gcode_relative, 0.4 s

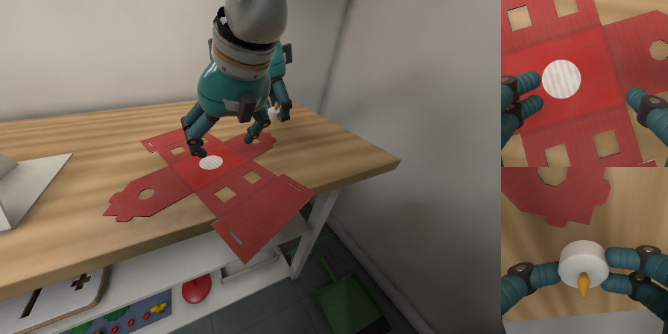R 472 -306 50, -7 -25 -96, 96 -30 0, 30, tips 0 -25 130, 12 23 130, -12 20 130. L 422 -146 52, 47 -2 -88, -13 -99 -5, 73, tips 0 46 145, 12 -45 145, -12 -45 145. Base. Head -32 39. Camera 174 -45 206, 66 -41 -63, -53 -85 0

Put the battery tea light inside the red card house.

T1 G91 G1 X-8.7 Y68.4 Z2.1 A0.1 B-0.1 C5.0 S14.7
T2 G91 G1 X-4.4 Y69.8 Z14.3 A-2.4 B10.8 C6.5 S52.0
T2 M100 (thumb) 0.0 -3.8 -5.0
T2 M100 (index) 0.0 4.5 -8.2
T2 M100 (middle) 0.0 5.5 -7.0
